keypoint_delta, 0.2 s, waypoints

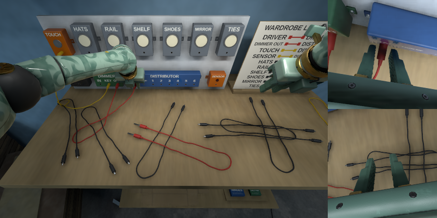R 313 264 351, -1 86 51, 100 1 0, 26. L -136 408 563, -1 87 50, 100 2 -1, 24. Base. Head 0 45. Camera 471, 0 71 71, 100 0 0

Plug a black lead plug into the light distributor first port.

R500500500 L500496497500499501500499501 B500500500
